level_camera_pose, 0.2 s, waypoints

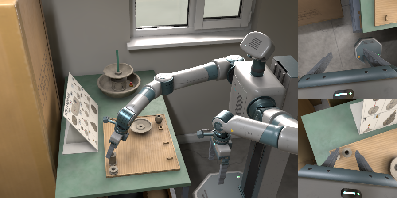R -185 1224 1265, -32 94 11, 32 0 95, 66. L 289 1088 1017, 0 100 0, -12 0 99, 128. Base. Camera 1321, 0 58 82, 100 0 0
R454806566468594511532500595066 L572772504500600500488500599128 B500500500

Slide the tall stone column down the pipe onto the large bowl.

R454812566
